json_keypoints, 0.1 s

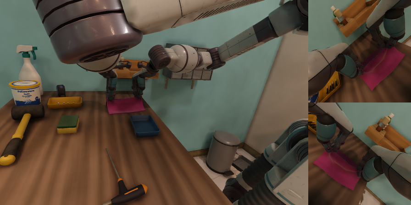R 638 -1 74, 1 2 -100, 93 -38 0, 0, tips 22 51 151, 28 71 154, 6 67 152. L 722 117 72, 1 0 -100, -68 74 0, 0, tips 22 -45 154, 30 -64 155, 6 -62 153. Base. Camera 143 666 356, 47 -81 -35, -84 -54 11
{"right": {"points": [637.3, -2.4, 193.8, 628.7, 3.2, 73.9, 647.2, -4.3, 73.9], "thumb": [21.9, 51.1, 151.1], "index": [27.8, 71.3, 153.8], "middle": [5.9, 67.3, 152.5]}, "left": {"points": [721.4, 117.5, 192.3, 715.2, 124.6, 72.3, 728.8, 109.9, 72.4], "thumb": [21.6, -45.2, 154.3], "index": [30.1, -63.8, 155.3], "middle": [5.7, -61.9, 153.1]}, "base": [0.0, 0.0, 0.000]}

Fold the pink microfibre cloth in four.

{"right": {"points": [617.5, 12.5, 224.9, 608.2, 17.7, 104.9, 626.8, 10.2, 104.8], "thumb": [25.5, 76.8, 139.7], "index": [28.7, 50.1, 144.9], "middle": [6.5, 60.1, 149.4]}, "left": {"points": [702.4, 131.5, 222.3, 695.4, 138.8, 102.3, 709.3, 123.6, 102.3], "thumb": [26.2, -83.8, 137.2], "index": [28.2, -37.9, 143.3], "middle": [6.5, -54.7, 149.4]}}
